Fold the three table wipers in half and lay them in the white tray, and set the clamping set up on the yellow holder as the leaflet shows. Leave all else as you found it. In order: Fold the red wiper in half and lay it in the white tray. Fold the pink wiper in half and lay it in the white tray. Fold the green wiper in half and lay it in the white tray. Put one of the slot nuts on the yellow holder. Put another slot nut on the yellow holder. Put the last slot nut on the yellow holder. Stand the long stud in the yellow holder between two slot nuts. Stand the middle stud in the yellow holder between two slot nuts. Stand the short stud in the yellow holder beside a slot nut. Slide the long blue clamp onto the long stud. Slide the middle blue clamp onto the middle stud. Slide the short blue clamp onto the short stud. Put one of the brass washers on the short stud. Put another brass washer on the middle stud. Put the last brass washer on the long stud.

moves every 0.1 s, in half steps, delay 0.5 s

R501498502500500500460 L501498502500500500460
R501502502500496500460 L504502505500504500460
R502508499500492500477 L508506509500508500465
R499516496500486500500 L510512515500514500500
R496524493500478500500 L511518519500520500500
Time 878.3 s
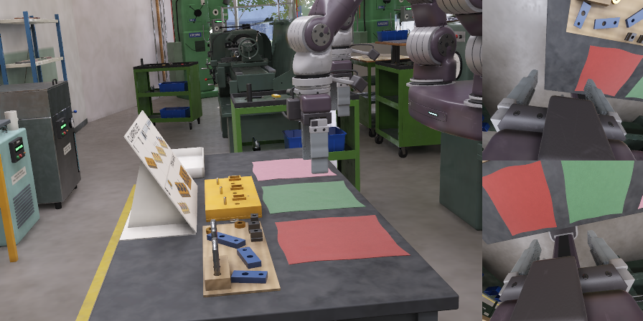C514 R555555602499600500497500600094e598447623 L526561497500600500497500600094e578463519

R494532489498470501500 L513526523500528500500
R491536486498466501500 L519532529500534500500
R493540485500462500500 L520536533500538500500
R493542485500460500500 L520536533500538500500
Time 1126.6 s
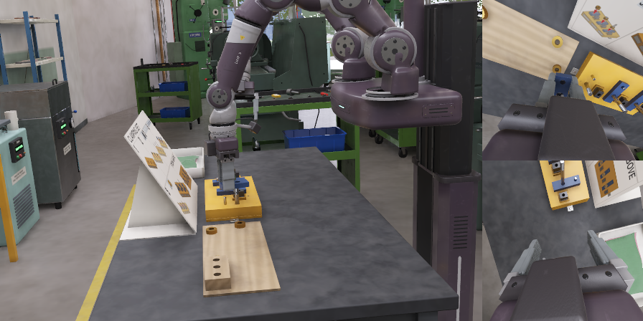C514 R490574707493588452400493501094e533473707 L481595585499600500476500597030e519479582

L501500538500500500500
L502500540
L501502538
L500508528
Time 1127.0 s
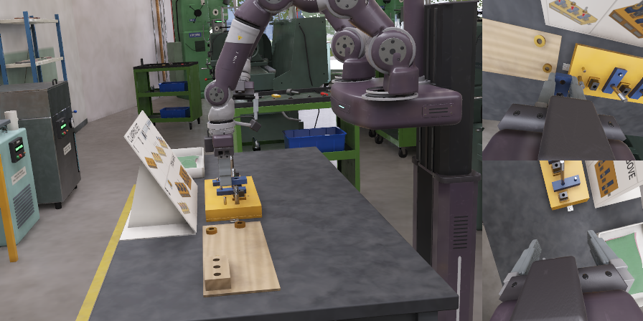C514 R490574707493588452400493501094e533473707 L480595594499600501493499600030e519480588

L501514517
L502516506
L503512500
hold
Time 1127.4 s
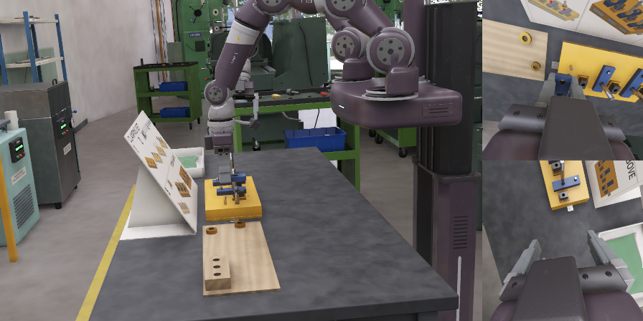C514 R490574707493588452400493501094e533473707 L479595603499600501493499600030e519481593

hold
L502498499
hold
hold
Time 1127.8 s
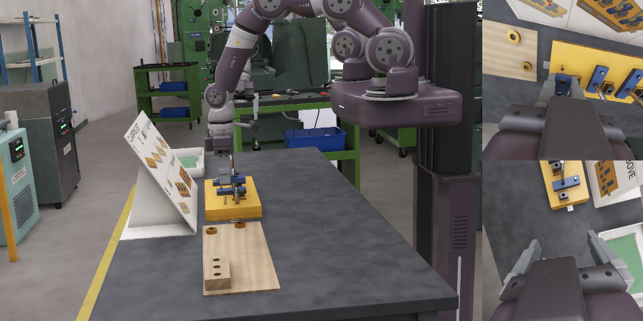C514 R490574707493587452400493501094e533473707 L479598608499600501493499600030e518484596

hold
L503496497
hold
hold
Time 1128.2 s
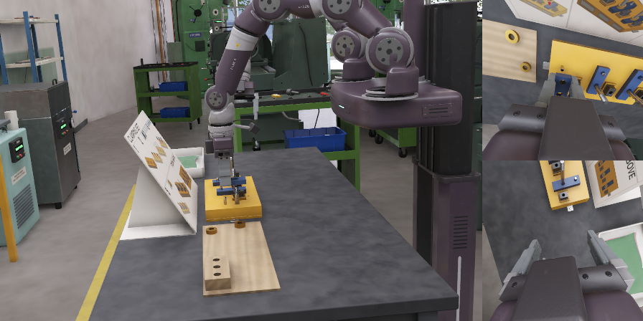C514 R490574707493587452400493501094e533473707 L479599608499600501493499600030e518485596

L502498496499500498500
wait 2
L502500499
L503504497
L503506497
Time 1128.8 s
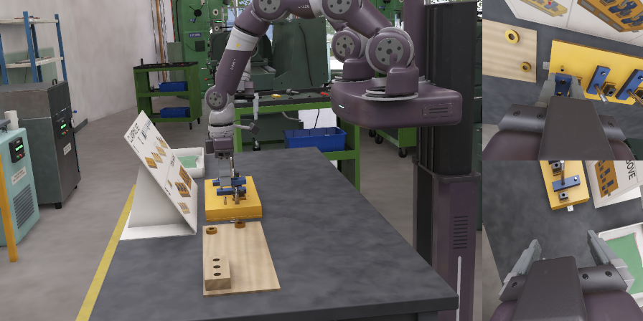C514 R490574707493587452400493501094e533473707 L479599608499600501493499600030e518485596

L502508499
L502508499
L502506499
L503506497
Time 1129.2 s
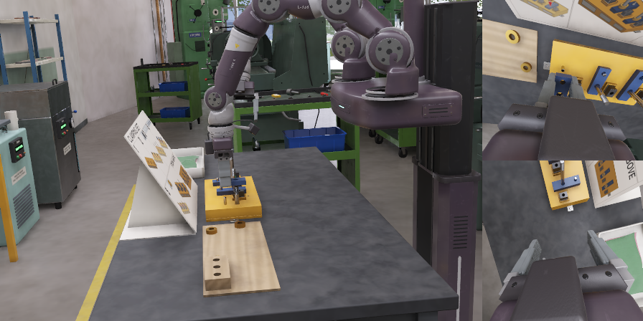C514 R490574707493587452400493501094e533473707 L479600608500600500493500600030e517485596

L503506497
L503506497
L502506499
L502508499
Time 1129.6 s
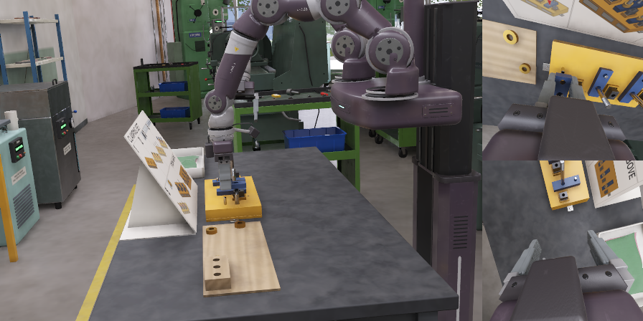C514 R490574707493587452400493501094e533473707 L479602607500600500493500600030e517487597

L502508499
L502508499
L502508499
L503508497
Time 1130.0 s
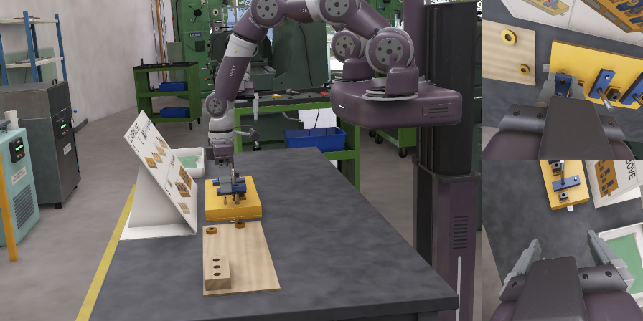C514 R490574707493587452400493501094e533473707 L479604607500600500493500600030e516488597

L503508497
L503508497
L502508499
L502508499
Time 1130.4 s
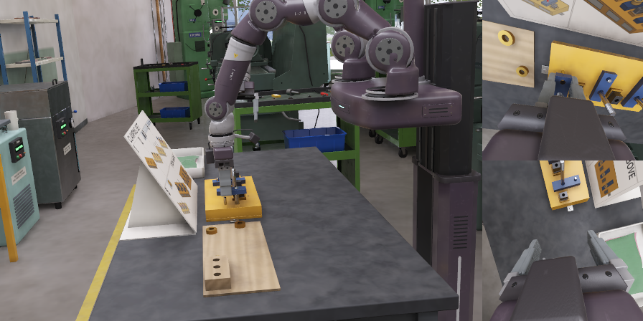C514 R490574707493587452400493501094e533473707 L479606608500600500493500600030e515490597

L502510499
L502510499
L502508499
L503508497
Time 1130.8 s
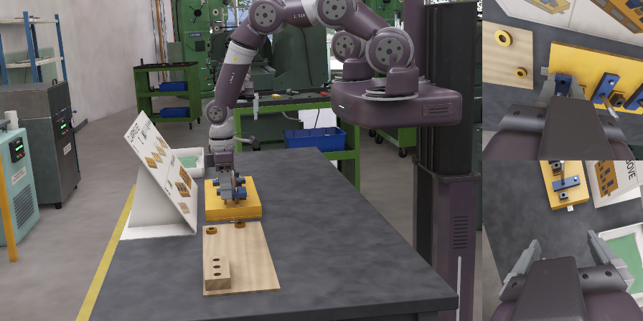C514 R490574707493587452400493501094e533473707 L479609607500600500493500600030e515492597

L503508497
L503510497
L502508499
L502504499
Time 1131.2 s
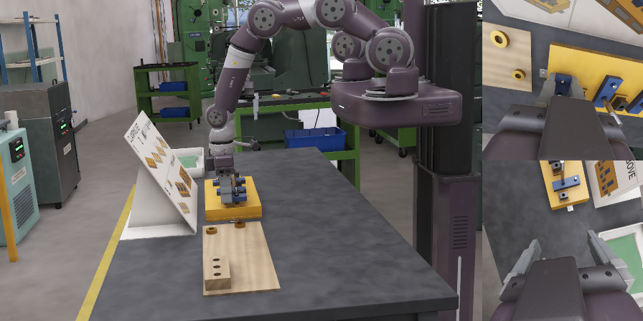C514 R490574707493587452400493501094e533473707 L479611608500600500493500600030e514494597

L502498499
hold
hold
hold
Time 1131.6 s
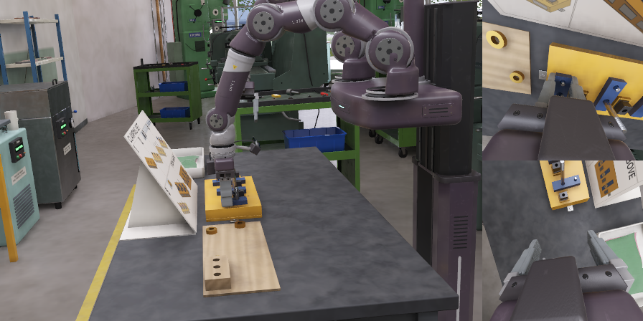C514 R490574707493587452400493501094e533473707 L479614607500600500493500600030e513496597

hold
hold
L503498497500500500511
hold
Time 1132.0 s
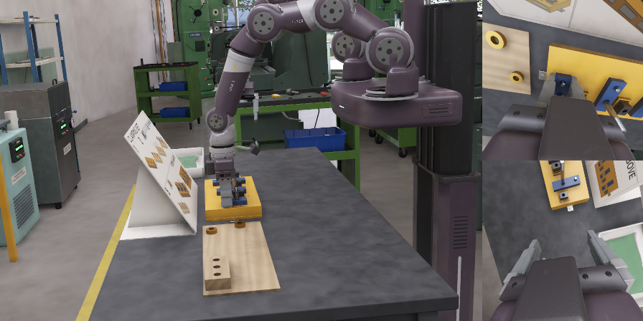C514 R490575707493587452400493501094e533473707 L479614607500600500493500600030e513496597

L502498499
hold
hold
hold
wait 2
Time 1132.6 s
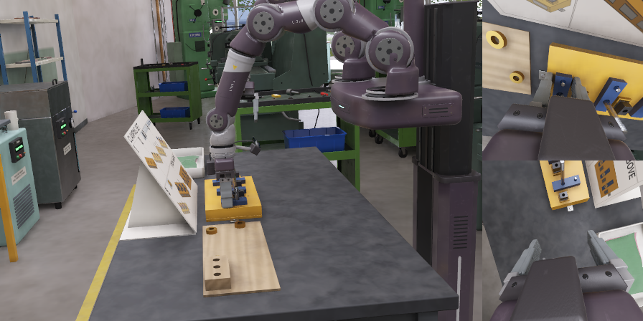C514 R490574707493587452400493501094e533473707 L479614607500600500493500600041e513496597

L503498497
L502498496
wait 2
L502488499
L503474497
L503456497
L505448493
L510448471
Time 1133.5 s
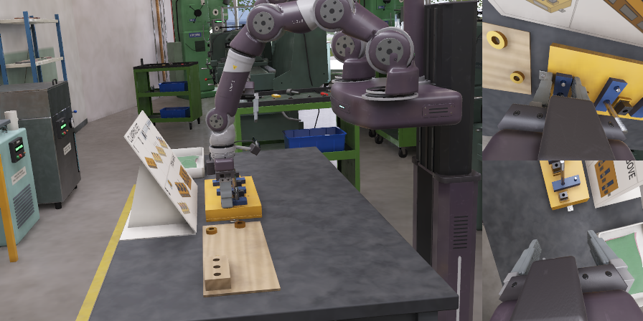C514 R490574707493587452400493501094e533473707 L479614607500600500493500600041e513496597

L518456446
L525476427502502499500
L527498420
L527518420
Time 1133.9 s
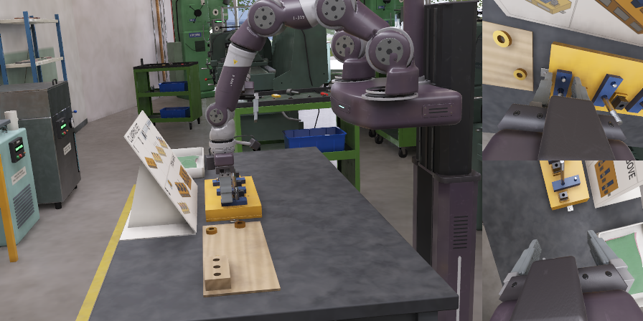C514 R490575707493587452400493501094e533473707 L479609607500600500493500600041e515492597

L525530427
L519544451
L511550475
L505544491
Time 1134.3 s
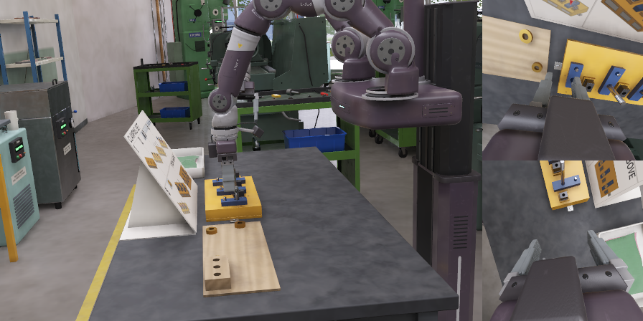C514 R490574707493587452400493501094e533473707 L482600598500600501494499600041e518483590

L503532497
L503516500
hold
hold
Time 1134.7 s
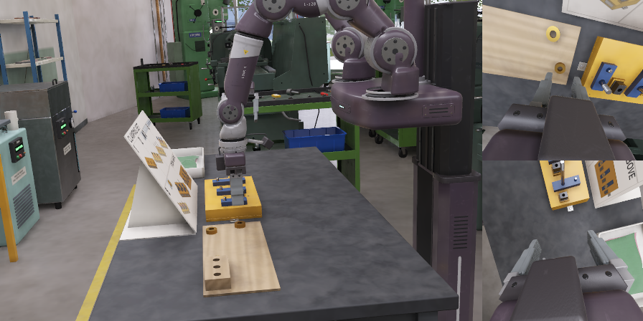C514 R490574707493587452400493501094e533473707 L487606583500600501494499600041e516486581

hold
hold
L499504498
L499508498498498501500
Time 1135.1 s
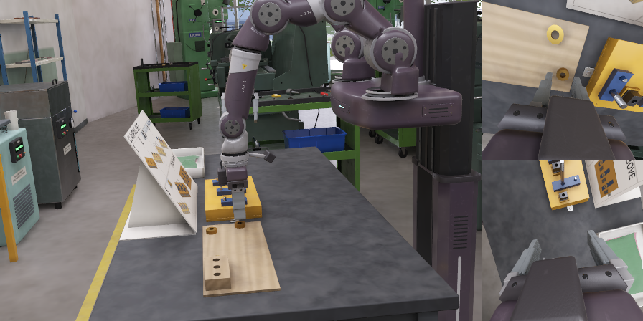C514 R490574707493588452400493501094e533473707 L487614583500600501494499600041e514492581

L502514499
L503518500
L502520499
L502520499
L502516499
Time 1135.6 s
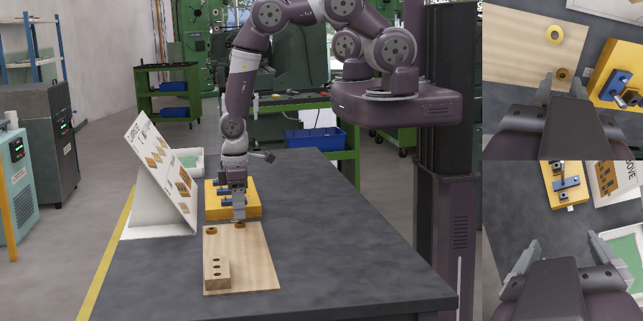C514 R490574707493588452400493501094e533473707 L487614583500600501494499600041e514492581

L502510499
L502506499
hold
L502498499
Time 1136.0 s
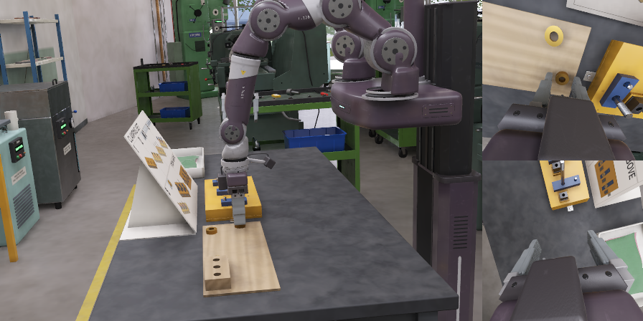C514 R490574707493588452400493501094e533473707 L487618583500600500493500600041e513496581

L502498499500500500492
L502498499
L502498499500500500492
hold
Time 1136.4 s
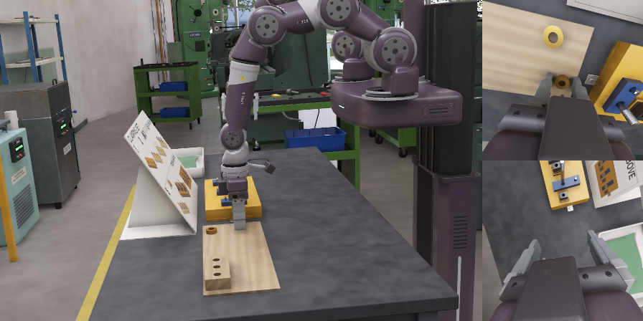C514 R490574707493588452400493501094e533473707 L487621583500600500493500600041e512498581

L502498499501500502492
hold
L502498499500500500492
hold
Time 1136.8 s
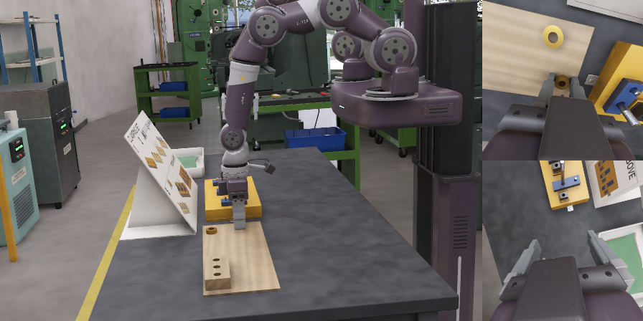C514 R490574707493588452400493501094e533473707 L487621583500600500493500600033e512498581

hold
L502486499
L502472499
L503456497
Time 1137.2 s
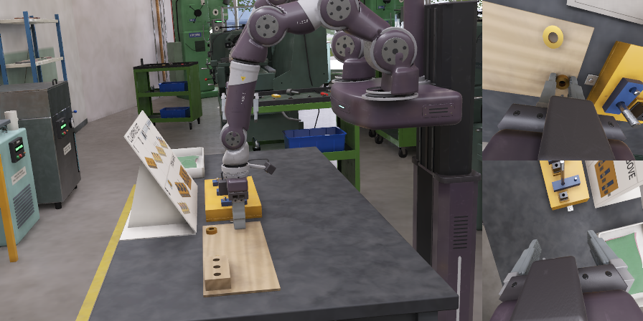C514 R490574707493587452400493501094e533473707 L487621583499600500493500600027e512498581

L503442500
L503426503
L502420512
L501428536
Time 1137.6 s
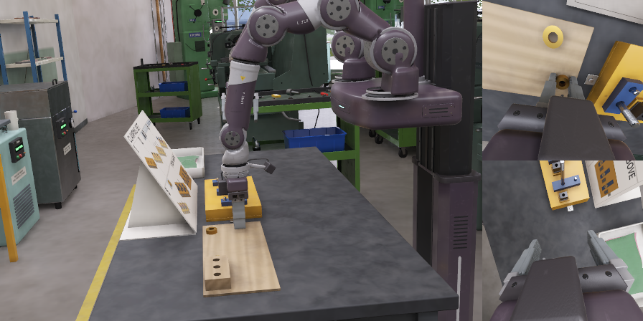C514 R490574707493588452400493501094e533473707 L487620583500600500493500600027e513497581

L500446560
L498468577
L499488584
L500502578
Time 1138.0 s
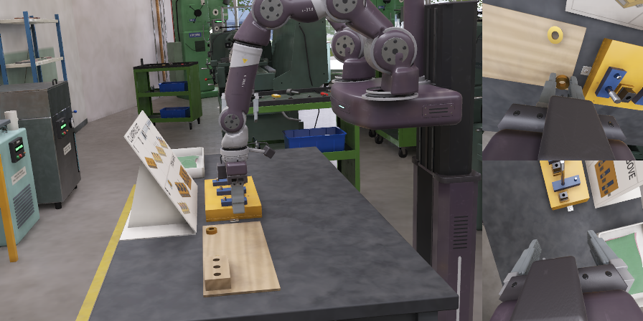C514 R490574707494587452400493501094e533473707 L487608583499600500493500600027e516487581

L500508562503502500500
L501516538
L503522516
L503516503
